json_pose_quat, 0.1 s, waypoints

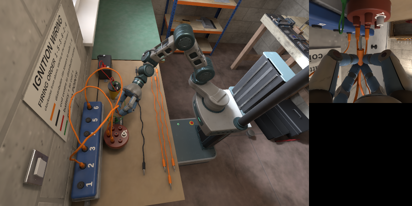R 656 81 1030, 57 78 -26, -48 57 66, 13, tips 0 -18 155, 19 0 156, 0 13 158, -13 0 158. Base. Camera 638 479 1715, -20 -53 -83, -98 15 14
{"arm": {"position": [0.656, 0.081, 1.030], "rotation": [0.400, -0.073, 0.791, 0.457], "gripper": 0.013, "thumb": [0.000, -0.018, 0.155], "index": [0.019, 0.000, 0.156], "middle": [0.000, 0.013, 0.158], "ring": [-0.013, 0.000, 0.158]}, "base": [0.000, 0.000, 0.000]}

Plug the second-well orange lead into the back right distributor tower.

{"arm": {"position": [0.694, 0.110, 1.008], "rotation": [0.458, -0.053, 0.713, 0.529], "gripper": 0.000, "thumb": [0.000, -0.002, 0.146], "index": [-0.009, 0.000, 0.138], "middle": [0.000, -0.021, 0.134], "ring": [0.021, 0.000, 0.133]}, "base": [0.000, 0.000, -0.001]}
